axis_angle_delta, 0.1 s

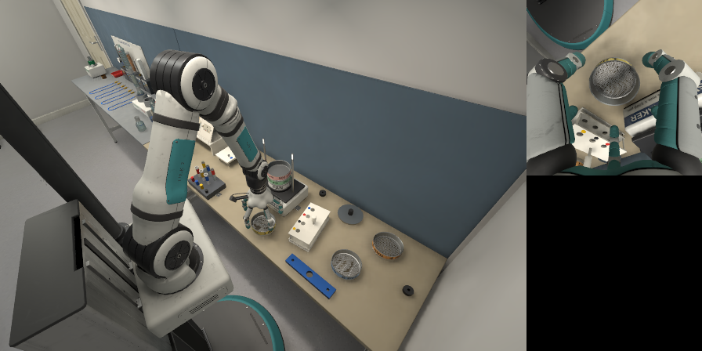R 400 166 886, 0 0 -100, 98 22 0, 134, tips 0 -75 147, 71 -24 147, 44 61 147, -44 60 147, -71 -23 147. Base. Camera 139 -397 1696, 33 64 -69, 85 -53 -9

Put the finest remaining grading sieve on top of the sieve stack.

position: 0.0 -0.1 -0.8; gripper: 13.1; thumb: 0.0 0.4 0.0; index: -0.2 0.1 0.0; middle: -0.1 -0.1 0.0; ring: 0.1 -0.2 0.0; little: 0.3 0.1 0.0
